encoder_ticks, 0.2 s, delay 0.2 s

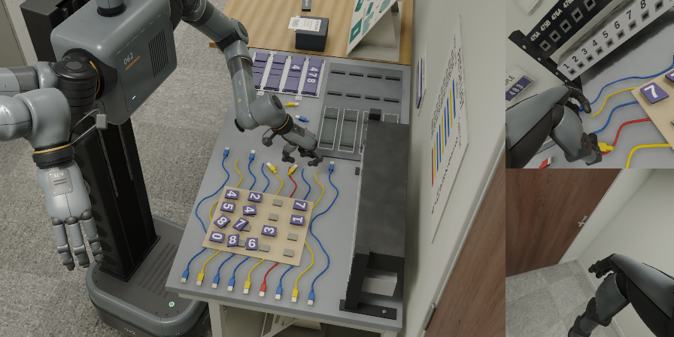R joints 83 144 -68 113 -85 76 -142, 359 -518 482, 0 0 -100, 71 -71 0, 96, tips 17 -13 122, 29 106 123, 6 107 125, -18 107 121. L joints 10 43 -50 116 -1 -82 83, 485 183 55, -2 1 -100, -92 -40 1, 22, tips 17 -20 108, 26 -73 109, 6 -44 75, -13 -40 67. Torso joints 731. Base. Camera 902 -933 1296, -31 61 -73, 89 45 -1
2988,3686,1275,3339,1086,2916,428,96,17,-13,122,29,106,123,6,107,125,-18,107,121,2167,2542,1480,3370,2033,1112,2994,22,17,-20,108,26,-73,109,6,-44,75,-13,-40,67,731,0,0,2048

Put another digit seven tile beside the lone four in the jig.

2988,3687,1274,3340,1087,2915,428,96,17,-13,122,29,106,124,6,107,125,-18,107,121,2295,2380,1410,3217,2013,1068,3016,23,17,-20,108,26,-73,109,6,-44,75,-13,-40,67,732,0,0,2048
